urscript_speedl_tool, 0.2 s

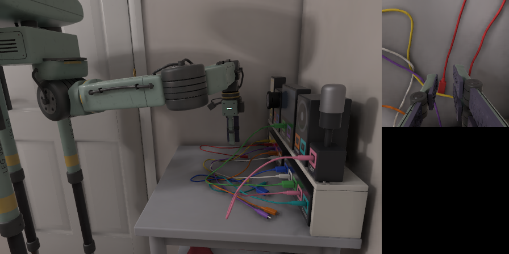R 143 280 859, 5 100 -2, 29 0 96, 20. Base. Camera 350, -1 26 97, 100 4 0

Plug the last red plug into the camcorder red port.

speedl(in_tool([-0.019, 0.005, 0.093, 0.00, 0.12, 0.59]), a=5)
rq_move(215)
set_base([0.000, 0.000, 0.00])
